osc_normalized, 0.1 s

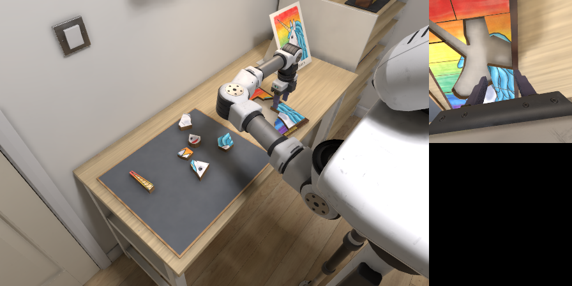R 620 -425 52, 0 0 -100, -3 -100 0, 58. Base. Camera 188 458 842, 45 -49 -74, -74 -67 0

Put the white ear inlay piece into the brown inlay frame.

[0.014, 0.060, 0.021, 0.000, 0.000, -0.046, 0.04, 0.000, 0.000, 0.000]
